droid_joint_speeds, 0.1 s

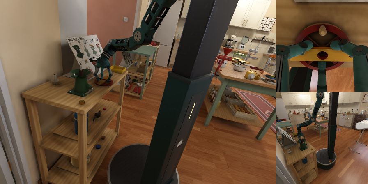R joints -6 18 57 41 -78 81, 452 113 27, 0 0 -100, 9 -100 0, 46, tips 0 -31 152, 25 15 152, -29 17 153. Torso joints 829. Base. Camera -400 632 438, 62 -65 -43, -67 -73 15

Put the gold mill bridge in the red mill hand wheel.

[0.00, 0.00, 0.00, 0.00, 0.00, 0.00, 0.62, 0.000, -0.025, 0.001, 0.026, 0.017, 0.000, -0.012, 0.006, -0.001, 0.000, 0.000, 0.000, 0.00]
